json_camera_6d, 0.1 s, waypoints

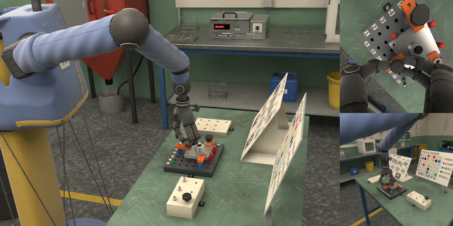R 67 130 1790, 7 91 42, 54 32 -78, 25, tips 0 -25 159, 15 23 160, -15 23 160. Base. Camera 945, -6 -91 -42
{"arm": {"position": [0.067, 0.130, 1.790], "rotation": [0.836, -0.282, 0.471, 0.545, 0.316, -0.777], "gripper": 0.025, "thumb": [0.000, -0.025, 0.159], "index": [0.015, 0.023, 0.160], "middle": [-0.015, 0.023, 0.160]}, "base": [0.000, 0.000, 0.000]}

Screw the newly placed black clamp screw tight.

{"arm": {"position": [0.067, 0.131, 1.788], "rotation": [0.783, -0.309, 0.541, 0.619, 0.291, -0.729], "gripper": 0.023, "thumb": [0.000, -0.026, 0.158], "index": [0.015, 0.021, 0.160], "middle": [-0.015, 0.022, 0.160]}, "base": [0.000, 0.000, 0.000]}
